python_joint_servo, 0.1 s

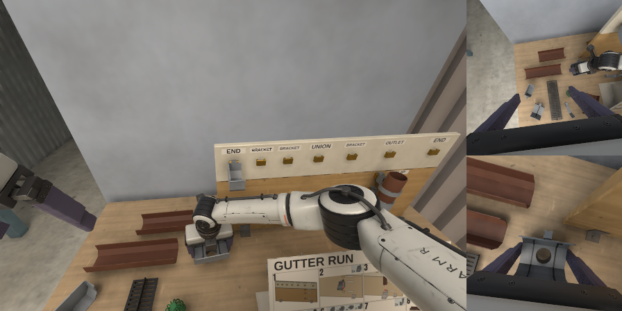R joints 74 1 -107 63 72 -62 64, 533 26 35, 21 3 -98, 11 -99 0, 109. L joints 144 69 -117 131 -78 86 -122, 389 280 392, 34 0 -94, 0 -100 0, 128. Torso joints 388. Base. Camera 159 -10 658, 83 -9 -54, -11 -99 0
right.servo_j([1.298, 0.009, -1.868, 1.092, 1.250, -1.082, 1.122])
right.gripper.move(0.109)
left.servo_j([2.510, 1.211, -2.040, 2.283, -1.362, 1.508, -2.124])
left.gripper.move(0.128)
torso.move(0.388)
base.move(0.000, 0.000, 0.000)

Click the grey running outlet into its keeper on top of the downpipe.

right.servo_j([1.365, 0.075, -1.836, 1.231, 1.261, -1.148, 1.165])
right.gripper.move(0.099)
left.servo_j([2.510, 1.210, -2.040, 2.284, -1.362, 1.508, -2.123])
